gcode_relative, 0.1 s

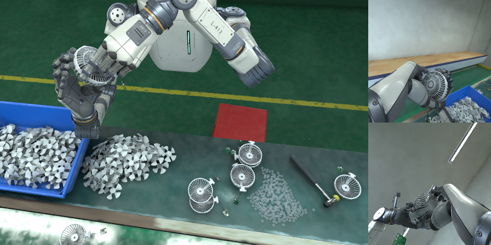R 433 -111 574, -14 74 65, 0 -66 75, 78, tips 15 4 125, 22 97 125, 4 97 125, -13 89 122, -28 91 108. L 431 -95 590, 12 -73 -67, -94 13 -31, 59, tips 15 2 125, 15 -100 126, 6 -44 75, -10 -40 66, -21 -39 60. Camera 797 164 1006, -50 -12 -86, -14 99 -5

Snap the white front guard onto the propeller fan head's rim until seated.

T1 G91 G1 X0.0 Y0.0 Z0.0 A0.0 B0.0 C0.0 S63.2
T2 G91 G1 X0.0 Y0.0 Z0.0 A0.0 B0.0 C0.0 S55.8
